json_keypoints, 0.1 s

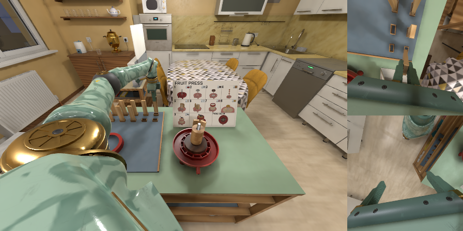R 390 -271 378, 0 0 -100, 0 100 0, 110. L 463 654 154, 0 0 -100, 69 72 0, 11. Base. Head 50 40. Camera 133 65 564, 49 59 -64, 76 -64 0
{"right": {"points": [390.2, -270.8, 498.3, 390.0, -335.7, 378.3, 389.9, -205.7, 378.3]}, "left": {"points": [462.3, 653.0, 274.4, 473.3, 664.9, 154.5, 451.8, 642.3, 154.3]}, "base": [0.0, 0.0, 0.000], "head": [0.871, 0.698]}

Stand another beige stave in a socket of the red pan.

{"right": {"points": [390.1, -270.9, 498.3, 389.9, -335.8, 378.3, 389.8, -205.8, 378.3]}, "left": {"points": [463.6, 637.0, 292.8, 471.0, 642.9, 172.8, 455.2, 630.6, 172.9]}, "base": [0.1, 0.0, 0.000]}
